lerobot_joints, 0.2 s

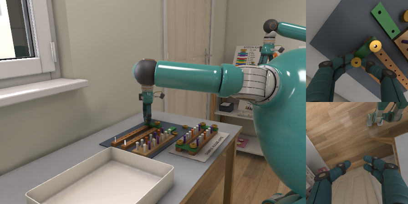R joints 131 113 -73 127 120 -104 -43, 347 -348 246, 0 0 -100, 0 100 0, 30, tips 0 -24 145, 12 23 147, -12 23 147. L joints 109 73 -81 89 -84 82 -168, 574 286 50, 0 1 -100, -88 48 0, 15, tips 0 17 144, 12 -16 145, -12 -15 146. Torso joints 356. Base. Camera -333 922 445, 78 -57 -27, -60 -80 -2
{"right_j1.pos": 131.2, "right_j2.pos": 112.6, "right_j3.pos": -72.6, "right_j4.pos": 126.8, "right_j5.pos": 119.8, "right_j6.pos": -104.1, "right_j7.pos": -42.6, "right_grip.pos": 23, "right_thumb_x.pos": 0.0, "right_thumb_y.pos": -23.6, "right_thumb_z.pos": 145.4, "right_index_x.pos": 11.5, "right_index_y.pos": 23.0, "right_index_z.pos": 146.7, "right_middle_x.pos": -11.5, "right_middle_y.pos": 23.0, "right_middle_z.pos": 146.7, "left_j1.pos": 109.2, "left_j2.pos": 73.1, "left_j3.pos": -81.4, "left_j4.pos": 89.3, "left_j5.pos": -83.8, "left_j6.pos": 81.5, "left_j7.pos": -168.2, "left_grip.pos": 12, "left_thumb_x.pos": 0.0, "left_thumb_y.pos": 16.7, "left_thumb_z.pos": 144.4, "left_index_x.pos": 11.5, "left_index_y.pos": -15.6, "left_index_z.pos": 145.3, "left_middle_x.pos": -11.5, "left_middle_y.pos": -15.3, "left_middle_z.pos": 145.5, "t1.pos": 356.0, "forward.pos": 0.0, "left.pos": 0.0, "turn_left.pos": 0.0}

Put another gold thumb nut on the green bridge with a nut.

{"right_j1.pos": 131.2, "right_j2.pos": 112.6, "right_j3.pos": -72.6, "right_j4.pos": 126.8, "right_j5.pos": 119.8, "right_j6.pos": -104.1, "right_j7.pos": -42.6, "right_grip.pos": 23, "right_thumb_x.pos": 0.0, "right_thumb_y.pos": -23.6, "right_thumb_z.pos": 145.2, "right_index_x.pos": 11.5, "right_index_y.pos": 22.9, "right_index_z.pos": 146.2, "right_middle_x.pos": -11.5, "right_middle_y.pos": 22.9, "right_middle_z.pos": 146.2, "left_j1.pos": 109.0, "left_j2.pos": 73.1, "left_j3.pos": -81.5, "left_j4.pos": 89.3, "left_j5.pos": -83.9, "left_j6.pos": 81.3, "left_j7.pos": -167.7, "left_grip.pos": 1, "left_thumb_x.pos": 0.0, "left_thumb_y.pos": 10.7, "left_thumb_z.pos": 142.4, "left_index_x.pos": 11.5, "left_index_y.pos": -10.6, "left_index_z.pos": 144.4, "left_middle_x.pos": -11.5, "left_middle_y.pos": -10.2, "left_middle_z.pos": 144.5, "t1.pos": 355.9, "forward.pos": -0.1, "left.pos": 0.0, "turn_left.pos": 0.0}
